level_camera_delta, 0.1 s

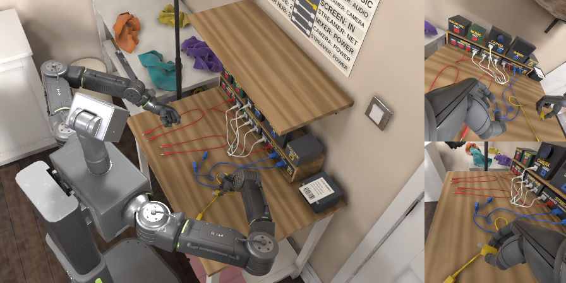R 89 1315 801, -49 85 -20, 17 32 93, 12, tips 14 26 104, 20 51 106, 6 51 105, -9 35 50, -18 34 45. L -96 1203 1020, 44 47 -77, -67 -41 -62, 10, tips 15 -23 91, 15 -55 91, 6 -37 63, -8 -34 55, -18 -33 50. Base. Camera 1395, 3 78 62, 100 -4 0

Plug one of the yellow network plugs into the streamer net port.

R518500508491523501488t500507498i499498500m500496498r500500500l500500500 L500500500500500500501t500501500i500499500m500500499r500500500l500500500
